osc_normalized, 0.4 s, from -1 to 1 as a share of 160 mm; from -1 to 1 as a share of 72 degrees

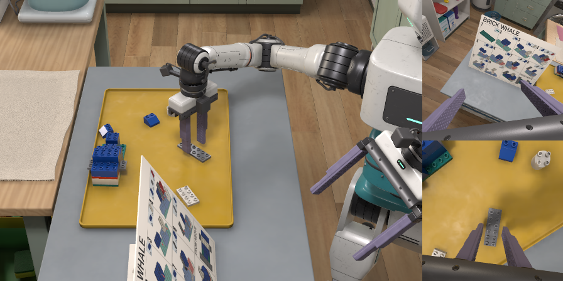R 176 -563 35, 0 0 -100, -97 25 0, 43. L 541 -53 323, 38 -53 -76, -51 -81 30, 128. Base. Camera 1401 172 1185, -68 -38 -62, -49 87 1

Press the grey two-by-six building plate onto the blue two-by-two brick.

[0.002, -0.003, -0.085, 0.000, 0.000, 0.000, 0.32, 0.000, 0.000, 0.000, 0.000, 0.000, 0.000, -1.00, 0.000, 0.000, 0.000]
